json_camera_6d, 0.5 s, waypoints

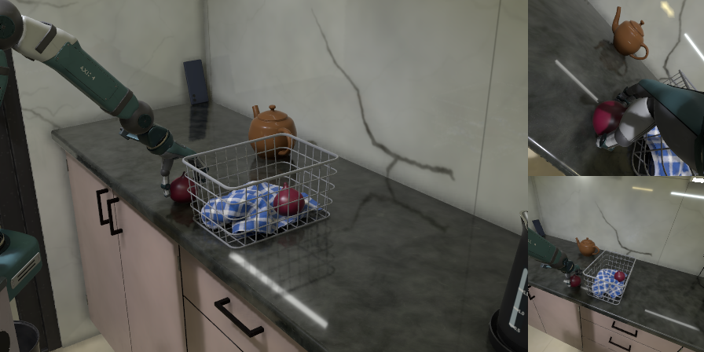R -200 27 1578, 1 92 39, 78 -25 57, 71, tips 15 4 125, 21 90 126, 4 91 125. Camera 674, -2 -92 -39
{"arm": {"position": [-0.200, 0.027, 1.578], "rotation": [-0.625, -0.296, 0.722, 0.781, -0.253, 0.571], "gripper": 0.071, "thumb": [0.015, 0.004, 0.125], "index": [0.021, 0.090, 0.126], "middle": [0.004, 0.091, 0.125]}}

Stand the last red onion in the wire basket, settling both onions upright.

{"arm": {"position": [-0.200, 0.027, 1.578], "rotation": [-0.625, -0.297, 0.722, 0.781, -0.253, 0.572], "gripper": 0.053, "thumb": [0.016, 0.016, 0.124], "index": [0.021, 0.085, 0.126], "middle": [0.004, 0.086, 0.125]}}
